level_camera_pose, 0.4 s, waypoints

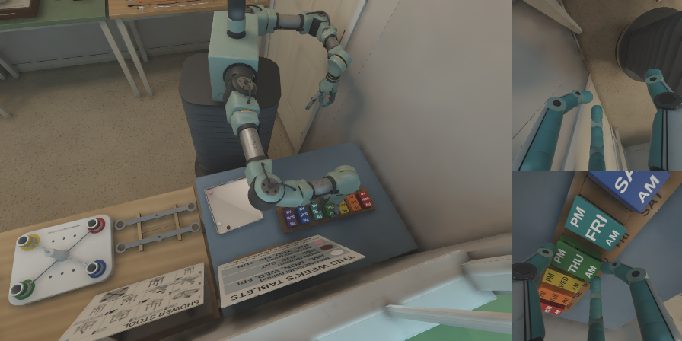R 367 901 351, 9 99 9, -28 -6 96, 54, tips 0 -74 147, 12 7 146, -15 6 146. L 399 860 860, 0 100 0, -88 0 -47, 61, tips 0 85 146, 13 -8 146, -14 -7 146. Base. Camera 959, 7 88 47, 100 -7 0
R592725338509599509472494596054t500500500i500500500m500500500 L600715465500600500412500453061t500500500i500500500m500500500 B500500500

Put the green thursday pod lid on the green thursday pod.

R591727337509599508472495596039t500521504i499487496m502488496
